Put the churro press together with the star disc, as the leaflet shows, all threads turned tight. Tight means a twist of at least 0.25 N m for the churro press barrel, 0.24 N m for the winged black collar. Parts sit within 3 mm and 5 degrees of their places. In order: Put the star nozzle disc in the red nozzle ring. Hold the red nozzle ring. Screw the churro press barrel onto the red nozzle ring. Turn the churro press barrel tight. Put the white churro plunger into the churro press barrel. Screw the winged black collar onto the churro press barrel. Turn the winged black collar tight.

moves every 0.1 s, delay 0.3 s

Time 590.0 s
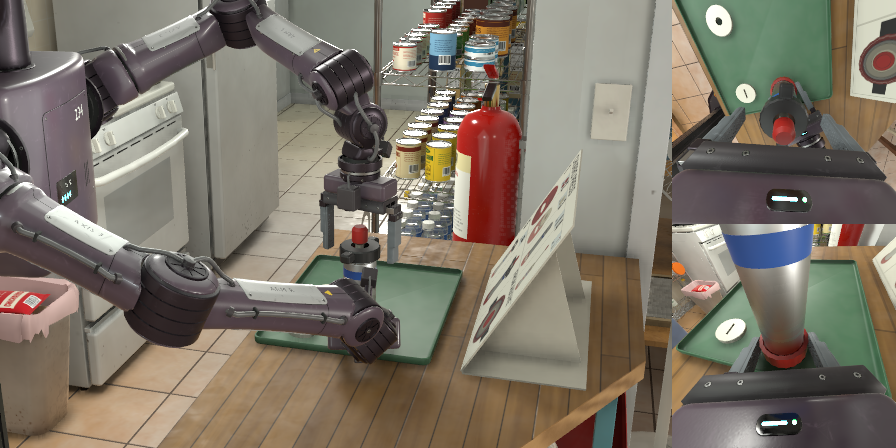C520 R511676596497544590600500504067e451613495 L511641596500600500590500455110e460552647

L499499500500444500500e502502497
L498499499500444500500e502501497
L498500499499448500500
L498500499500469500500
L498499500500490500500
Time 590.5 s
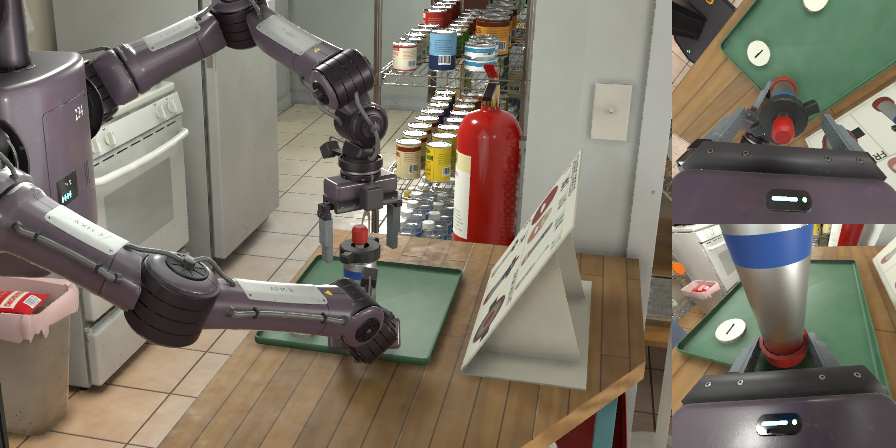C520 R511676596497544590600500504067e451613495 L511641596500600501582499558110e460552647

hold
L499499500500500500500
hold
L498500499500500500480
hold
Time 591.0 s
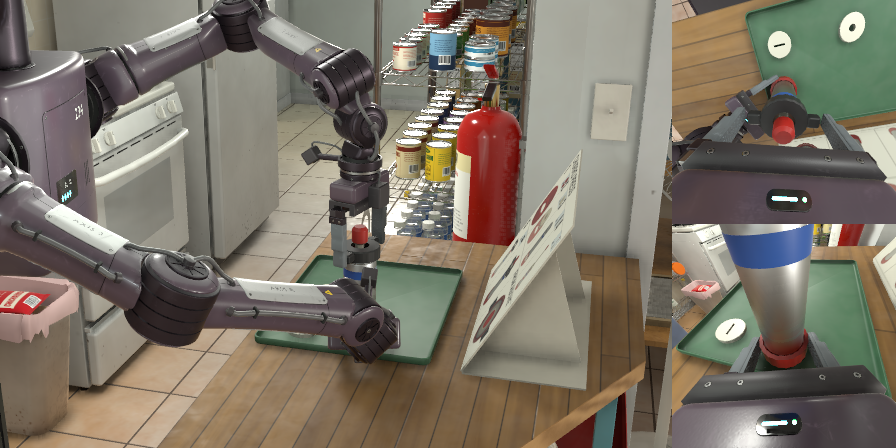C520 R511676596497544590600500504067e451613495 L510641596500600500554500584110e460553648

hold
hold
hold
hold
L499499499500504500500e500497495
L499499499500524500500e500494493
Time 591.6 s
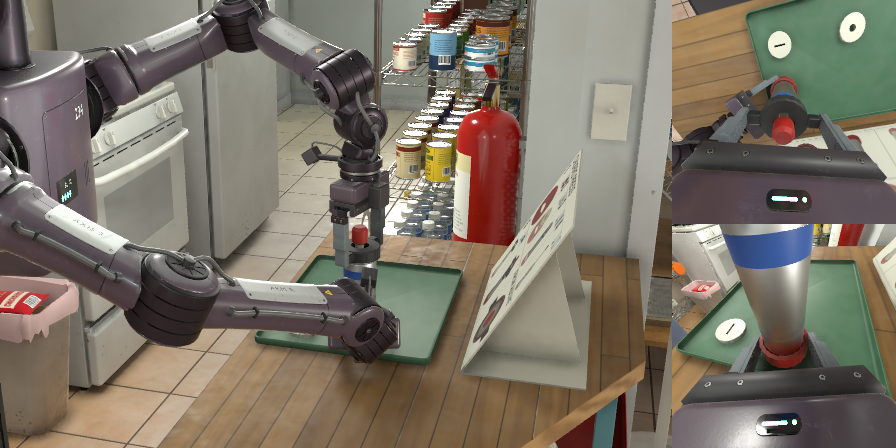C520 R511676596497544590600500504067e451613495 L510641596500600500554500584099e460553648

L500499499500545500500
L500499500500554500500
L499499500500555499500e498489491
L499499499501555499500
L499499499501556499500
